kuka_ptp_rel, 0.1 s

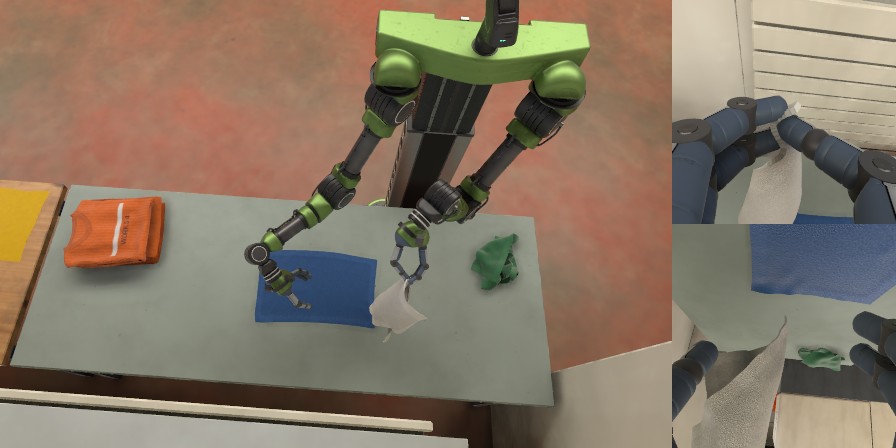R joints 44 27 67 63 -92 142, 543 -443 1015, 0 68 -73, -97 -17 -16, 89, tips 0 -54 146, 12 53 147, -12 52 147. L joints -44 35 119 0 -85 111, 590 -150 1398, 87 0 -49, 1 -100 2, 0, tips 0 4 141, 12 -6 144, -12 -6 144. Torso joints 758. Base. Camera 980 -332 2599, -40 -2 -91, -8 100 2

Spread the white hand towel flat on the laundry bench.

R: GRIP(89.5)
L: PTP_REL {A1 0.00, A2 0.29, A3 -0.25, A4 0.21, A5 -0.34, A6 -0.85}
